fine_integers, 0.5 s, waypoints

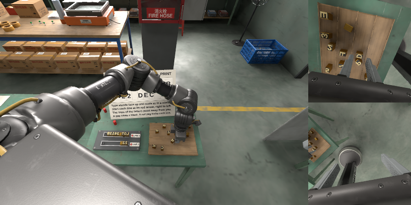R 441 -319 395, 0 0 -100, 0 -100 0, 110. L 470 79 52, 0 0 -100, -91 -41 0, 33. Base. Head 28 50. Camera 119 34 744, 57 30 -77, 47 -88 0
44084,-31873,39511,-31409,2,3,11000,46952,7856,5175,-26383,17030,59,3277,0,0,0,4870,8713

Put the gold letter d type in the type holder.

44060,-31755,39547,-31416,1,-2,11000,47330,7364,4761,-26375,17038,-39,3278,1,2,-4,4853,8715
